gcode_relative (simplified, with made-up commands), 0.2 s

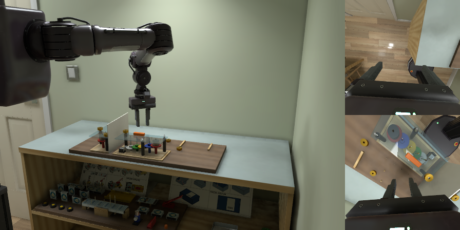R 508 -271 125, 0 1 -100, -68 73 1, 34. L 481 420 290, 0 0 -100, 0 -100 0, 110. Base. Camera -648 -799 497, 92 31 -25, 32 -95 0

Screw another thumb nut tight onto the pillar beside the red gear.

T1 G91 G1 X26.1 Y-30.3 Z-2.0 A-0.1 B0.1 C14.9 S36.2
